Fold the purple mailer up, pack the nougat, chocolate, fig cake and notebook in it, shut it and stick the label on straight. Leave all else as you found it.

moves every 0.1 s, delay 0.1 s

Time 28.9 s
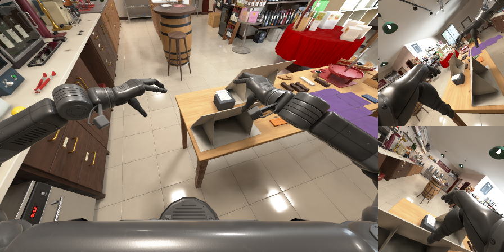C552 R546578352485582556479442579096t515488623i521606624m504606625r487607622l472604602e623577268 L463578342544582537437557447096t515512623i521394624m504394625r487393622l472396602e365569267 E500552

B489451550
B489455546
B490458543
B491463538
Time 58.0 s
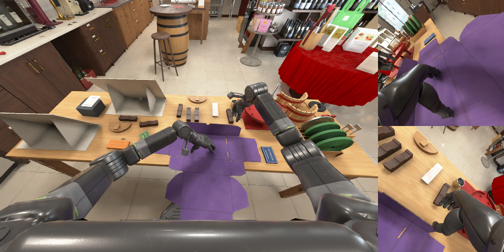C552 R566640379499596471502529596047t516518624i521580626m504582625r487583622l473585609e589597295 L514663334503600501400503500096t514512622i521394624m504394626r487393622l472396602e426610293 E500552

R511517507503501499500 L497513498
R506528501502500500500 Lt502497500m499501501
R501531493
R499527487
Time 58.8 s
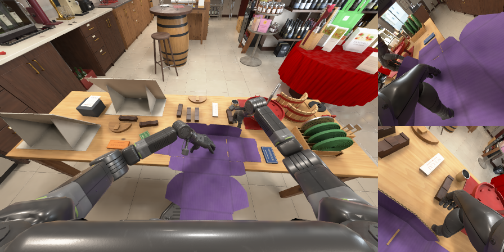C552 R570656374499597476502524597056t515511624i521583626m504583625r487583622l473585609e592604286 L514663335503600501400503500096t515511622i521394624m504393625r487393622l472396602e426610293 E500552

R495504477
R492502477501501500500 Lm498501501
R488500479504501500500t500499500
R484500482507501500500
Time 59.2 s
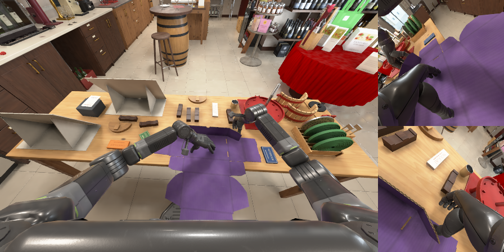C552 R568658365499597477503523597056t515512624i521583626m504583625r487583622l473585609e596607278 L514663335503600501400503500096t515511622i521394624m504394625r487393622l472396602e426610293 E500552

R480499486510501499500
R477499491511501499500 Lt503497501
R478499495510501500500
R483499498508501500500
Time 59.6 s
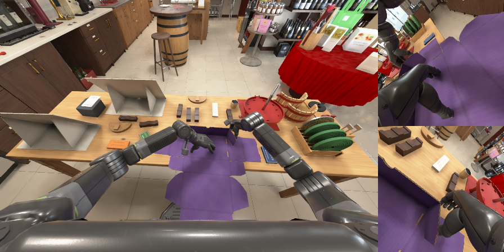C552 R560657361500600491505509599056t515511624i521583626m504583625r487583622l473585609e597611272 L514663335503600501400503500096t514512622i521394624m504394625r487393622l472396602e426610294 E500552

R489500500505501500500
hold
hold
hold
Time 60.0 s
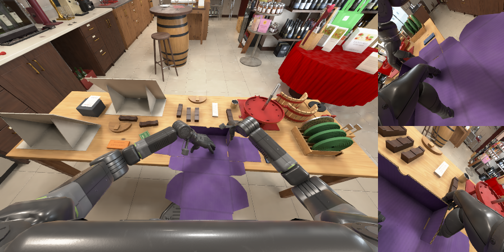C552 R556657361500600497505503600057t515511624i521583626m504583625r487583622l473585609e596612270 L514663335503600501400503500096t515511622i521394624m504394625r487393622l472396602e426610294 E500552

hold
R498500501t501504500i500497500m500497500r500497500l500495500 Lt504497500
R496500500t500505500i500495500m500495500r500495500l500494500 Lm498500501
R493500500500501500500t500505500i500495500r500495500l500494500
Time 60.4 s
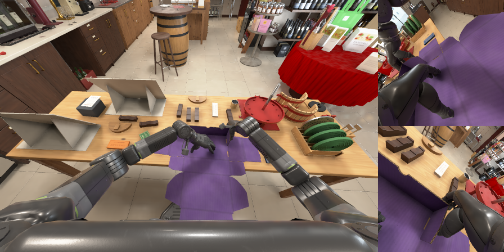C552 R556657361500600497505504600053t515513624i521581626m504581625r487582622l473582609e595613270 L514663335503600501400503500096t515511622i521394624m504394625r487393622l472396602e426610294 E500552

R491500500t500505500i500495500m500495500r500495500l500494500 Lt504497501
R490500500i500495500m500495500r500495500l500494500
R490500500t501504500i500494500m500495500r500495500l500494500
R491500501500501500500t501504500i500494500m500495500r500495500l500495500e497501504
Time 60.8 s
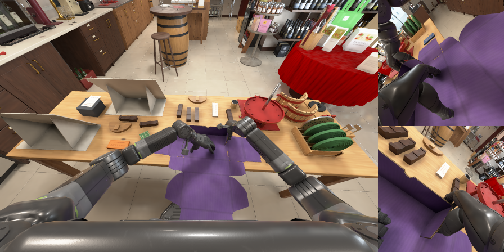C552 R553657360499600497506503600041t514518624i521574626m504575625r488575622l473574609e593614271 L514663335503600501400503500096t515511622i521394624m504394625r487393622l472396602e426610294 E500552

R491500501t501504500i500494500m500495500r500495500l500495500 Lm499501502
R491500501t501504500i500499499m500495500r500495500l500495500
R490500501500501500500t501504500m499500500r500495500l500495500
R490500502i500496499m500499499r500495500l500498500 Lt504497501
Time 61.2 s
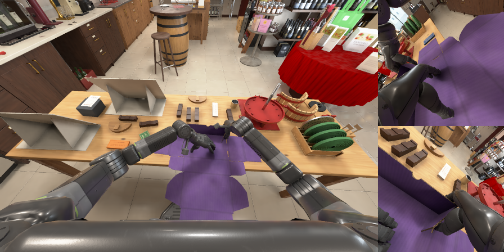C552 R550657360500600497507503600034t514522624i521571626m504571626r488569622l473568609e592614272 L514663335503600501400503500096t515511622i521394624m504394625r487393622l472396602e426610294 E500552

R491499502t502508499i500491499m500497499 Lm498500501
R491499503t503515496i500488498m501495499r501496499
R490499503t503517496i500489498m500495499r501495498
R491499503500501500500t502514496i500488497m500494499r501494498l500499500
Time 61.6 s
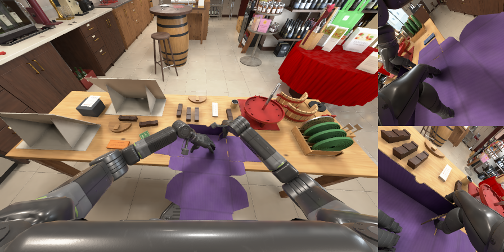C552 R547657362500600497508503600020t515532623i521566625m504567625r488566622l472566609e589614274 L514663335503600501400503500096t515512622i521394624m504394626r487393622l472396602e425610294 E500552

R493499503t500507498i499488497m500495499r500495498l500496500
R494500503t500504499i499489497m500496499r500496499l500495500
R495500504t500503500m500497500r500497499l500496500
R495499504t500505499i500491498m500497500r500501501l500497500
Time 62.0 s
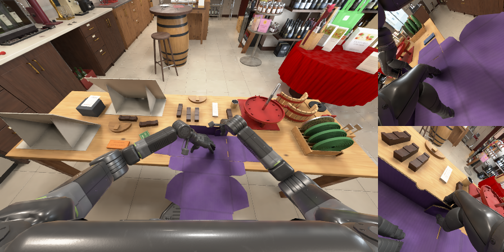C552 R545657363500600497509503600006t515539621i520559624m504562623r488561620l472563609e588615275 L514663335503600501400503500096t515511622i521394624m504394625r487393622l472396602e426610294 E500552

R495499504t501507498m500497500r500501501l500498500
Rt502508498i500491498m500497500l500497500
R496500502t503509497i500490497m500497499
Rt504510497m500496499r500499500l500497500
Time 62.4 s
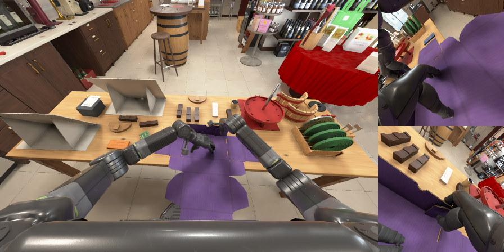C552 R544657364500600497509503600004t512539622i520557625m504559624r488561621l472559609e586615277 L514663335503600501400503500096t515511622i521394624m504394625r487393622l472396602e425610294 E500552

Ri500490496l501499500 Lm497499501
Rt504511497l501499500
hold
Ri500490497m500496499
hold
Lt505497501
Rt505512496i499489496m501495498l500498499
Lm498499500
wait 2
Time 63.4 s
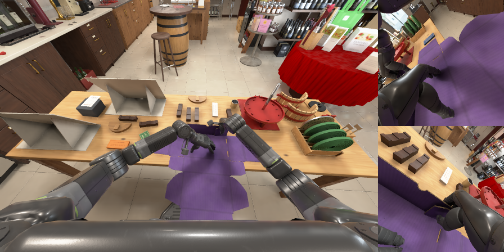C552 R544656365500600497509503600003t513538622i520556625m504557624r488560621l472558609e586615277 L514663335503600501400503501096t515512622i521394624m504394625r487393622l472396602e425610294 E500552

R499500501500500500500
Lm498498501
L497512498
hold
Lm498499502
R500500501
hold
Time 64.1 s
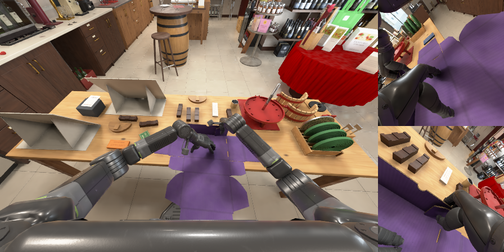C552 R545656365500600497509503600004t513538623i520556625m505557624r488560621l472558609e587614277 L514663335503600501400503501096t515511622i521394624m504394625r487393622l472396602e426610294 E500552

hold
R499500500t505513496m500495497
R500500501
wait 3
Rt503509497i500493497m500496498l501500500
Rt501503499i500498499m500499499l501500500
Rt500499500i500501500m500501500r500501500l500501500 Lm498499500
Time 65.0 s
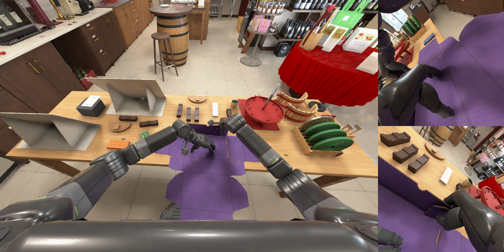C552 R545656365500600497509503600004t513537623i521557625m504557624r488560621l472558609e587614277 L514663335503600501400503501096t515511622i521394624m504394626r487393622l472396602e426610294 E500552

Rt500499500i500501500m500501500r500502500l499501500
Rt500498500i500502500m500502500r500503500l499502500
R500500500t500497500i500502500m500502500r500503500l500503500
Rt501493500i500508500m500506500r500506500l500508500 Lm498499501
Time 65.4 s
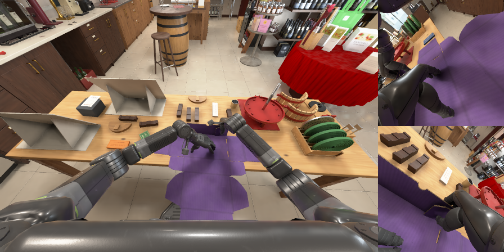C552 R545656365500600497509503600010t513535623i521560625m504560624r488563621l471561609e587614277 L514663335503600501400503501096t515511622i521394624m504393625r487393622l472396602e426610294 E500552

Rt502491501i500508500m500506501r500504501l500508500
Rt502491501i500505500l501506500
Rt502494501
Rt502496501m500501500
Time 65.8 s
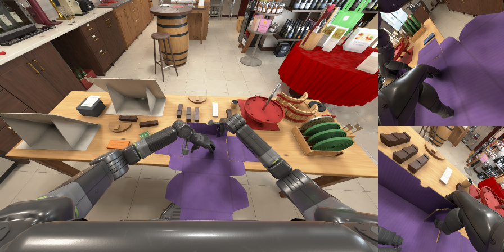C552 R545656365500600497509503600026t514525624i521567625m504566625r488567622l472569609e587614277 L514663335503600501400503501096t515511622i521394624m504393625r487393622l472396602e426610294 E500552

hold
Rt501501500i500499500m500499500r500498500l500498500
R497500500t500508499i500497500m500498500r500494500l500494500 Lm498499502
R496497499t500510498i500496499
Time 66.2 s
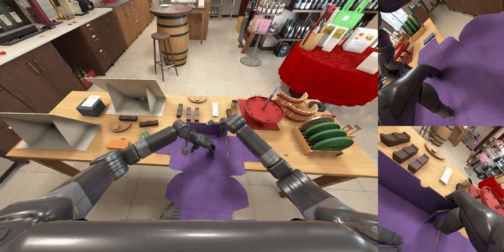C552 R545656365500600497509503600026t515524624i521566625m504565625r488565622l472567609e587615277 L514663335503600501400503501096t515511622i521394624m504393625r487393622l472396602e426610294 E500552

R496488499500500501500i500498499l501499500
R498477500t500504499l502499500
R500465501i500499500m500499500l501499500
R500459500i500499500l500499500
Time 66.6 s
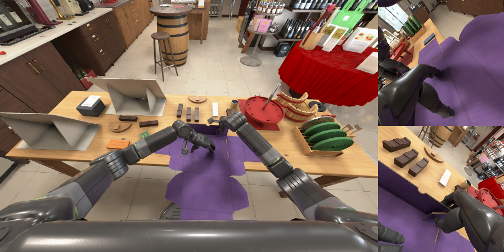C552 R544649364499600497509503600019t515530623i521564625m504564625r488563622l473565609e587613278 L514663335503600501400503501096t515511622i521394624m504394626r487393622l472396602e426610294 E500552

R500461500
R500468500t500500501
R500482501t500496501i500504501m500503500r500505500l500505500 Lm498499500
R500492501t500496501
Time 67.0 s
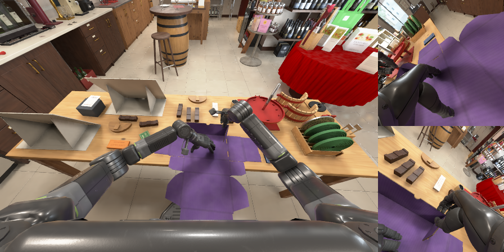C552 R544636364499600497509503600018t515530624i521563625m504564625r488562622l472565609e588611281 L514663335503600501400503501096t515511622i521394624m504393626r487393622l472396602e426610294 E500552

R500498501499500500500
Lm497499501
hold
hold
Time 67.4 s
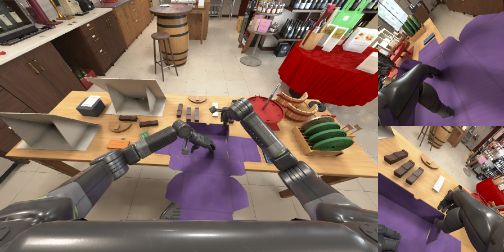C552 R544635364500600497509503599024t515527624i521567626m504567625r488567622l472569609e588610282 L514663335503600501400503501096t515511622i521394624m504393625r487393622l472396602e426610294 E500552

hold
hold
R500500500
hold
Lm498500501
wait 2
Ri500501500
Rt500493502i500509502m500493495r500498498
Rt500481502i498520502m501482481r501483488l503490497
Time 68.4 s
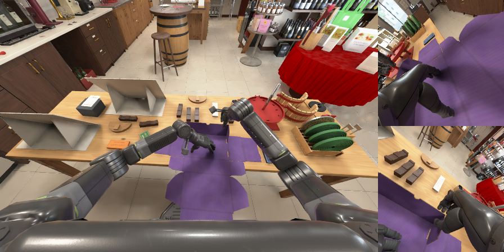C552 R544635364500600497509504599025t515527624i521568626m504566625r488567622l472569609e588610282 L514663335503600501400503501096t515511622i521394624m504393625r487393622l472396602e426610294 E500552

Rt500471500i495530499m501479465r502473467l506474482
Rt500470497i495528496m501488461r502477457l507470463
Rt500479497i498517497m500495472r501491463l504484457
Ri498508498m501500487r500500482l501497474
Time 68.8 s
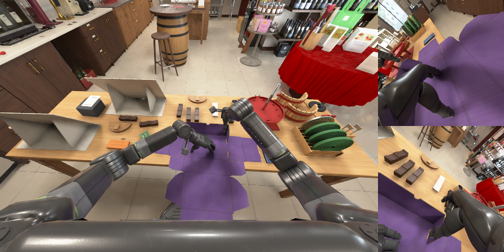C552 R544635364500600497509504599067t515492624i516603624m506544580r490538576l479538573e588610282 L514663335503600501400503501096t515511622i521394624m504393625r487393622l472396602e426610294 E500552

Ri499502499m501499494r500502491l500501488
Rl500501497
Rl500500498
R500500500t500506501i500498500r500500498l500500498
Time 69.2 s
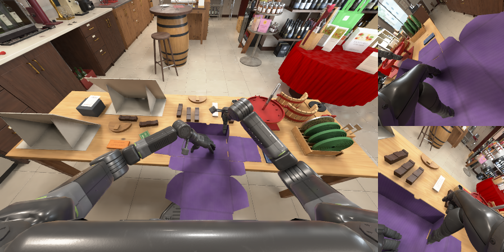C552 R544635364500600497509504599069t515488623i515601625m507543574r490540567l479539561e588610282 L514663335503600501400503501096t515511622i521394624m504393625r487393622l472396602e426610294 E500552

R502500497501497500500t500512501i500493500r500500499l500500499
R504501493501493500500t500514500i500490500 L498513497
R508501487502488501500t500512496i500492499
R510502482502484501500t500511489i500491490
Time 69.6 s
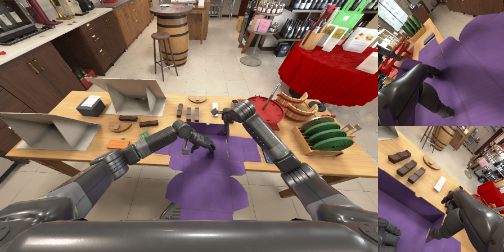C552 R545636362499600498501502600048t515504623i515590626m507543574r490540566l478539560e592610279 L515663335503600501400503501096t515511622i521394624m504394625r487393622l472396602e426610294 E500552

R512502480502482501500t501512484i501489483
R512502479502481501500t501509487i501490484
R512502479503481502500i500498493
R512503479503481502500t500503497i500497497
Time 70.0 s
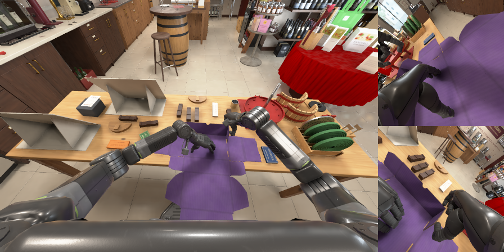C552 R550636353498600501475498597029t516516607i516578608m507543574r490540566l478539560e604607269 L514663335503600501400503501096t515511622i521394624m504394625r487393622l472396602e426610294 E500552

R512502479502481502500t500503499i501496498l500500499
R511502479502481501500t500501499i500499499l501500500
R511502479502481501500t500502500i500498500
R512502480502481502500t500500501i500500501
